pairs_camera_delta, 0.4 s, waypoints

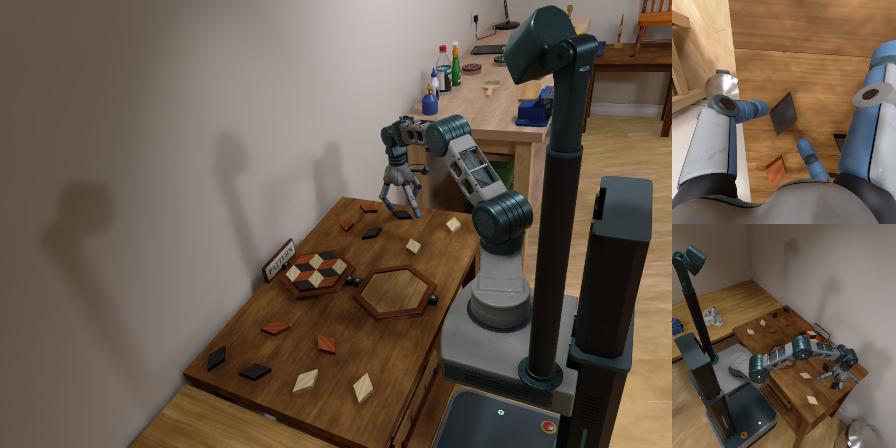R 233 -75 1720, 16 83 54, -93 31 -21, 62, tips 0 -41 158, 125 0 138, 0 40 158, -125 0 138. Base. Camera 968, -16 -83 -54

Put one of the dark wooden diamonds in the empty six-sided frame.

position x=+0 y=+6 z=+9 rotation rx=+0.3 ry=+0.3 rz=+0.4 grip=-1 thumb thumb_x=+0 thumb_y=+0 thumb_z=+0 index index_x=+0 index_y=+0 index_z=+0 middle middle_x=+0 middle_y=+0 middle_z=+0 ring ring_x=+0 ring_y=+0 ring_z=+0 | base forward=+0 left=+0 turn_left=+0.0
